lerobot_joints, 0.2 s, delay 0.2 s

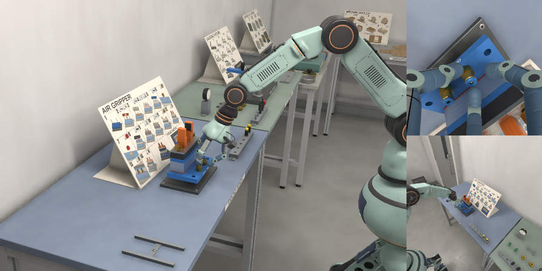R joints -17 30 92 4 28 -7, 584 195 99, 33 17 -93, 87 31 37, 30, tips 0 -23 146, 20 12 145, -20 12 145. Torso joints 272. Base. Camera 164 1418 768, 30 -86 -41, -94 -34 3
{"j1.pos": -16.6, "j2.pos": 30.5, "j3.pos": 92.3, "j4.pos": 3.9, "j5.pos": 28.0, "j6.pos": -7.4, "grip.pos": 21, "thumb_x.pos": 0.0, "thumb_y.pos": -23.5, "thumb_z.pos": 145.5, "index_x.pos": 19.9, "index_y.pos": 11.6, "index_z.pos": 145.3, "middle_x.pos": -19.8, "middle_y.pos": 11.8, "middle_z.pos": 145.3, "t1.pos": 272.3, "forward.pos": 0.0, "left.pos": 0.0, "turn_left.pos": 0.0}

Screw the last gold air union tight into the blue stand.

{"j1.pos": -12.5, "j2.pos": 29.0, "j3.pos": 97.6, "j4.pos": 25.3, "j5.pos": 19.2, "j6.pos": -41.6, "grip.pos": 2, "thumb_x.pos": 0.0, "thumb_y.pos": -15.4, "thumb_z.pos": 143.3, "index_x.pos": 10.6, "index_y.pos": 6.1, "index_z.pos": 142.0, "middle_x.pos": -10.5, "middle_y.pos": 6.2, "middle_z.pos": 142.0, "t1.pos": 272.3, "forward.pos": -0.1, "left.pos": 0.0, "turn_left.pos": 0.0}
